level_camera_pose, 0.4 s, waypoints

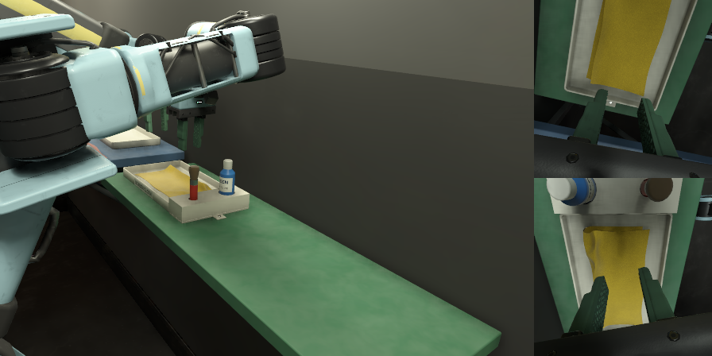R -168 255 990, -5 100 6, -64 1 -77, 35. L -286 255 1147, 6 100 -7, -77 0 -63, 34. Base. Camera 401, 2 32 95, 100 -7 0
R458564498495600506436501423035 L429564537506600493423500437034 B500500500

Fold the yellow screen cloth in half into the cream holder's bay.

R456560496494600506436501423035 L426559535506600493422500437034 B499500500
